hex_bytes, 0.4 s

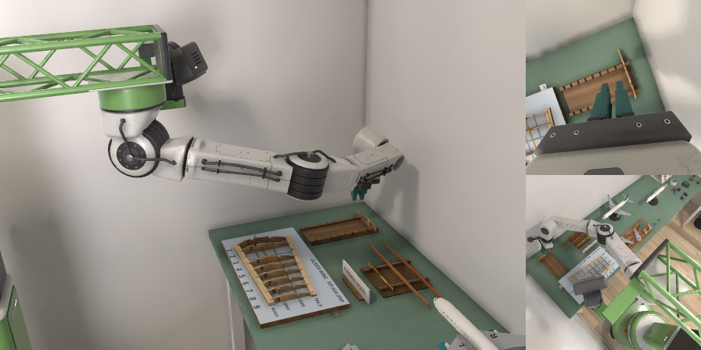R 252 716 1498, -6 89 45, 99 1 11, 13. Base. Camera 841, -2 39 92, 100 5 0

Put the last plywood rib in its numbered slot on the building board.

9B897E8868FD8C7638DCD800800800
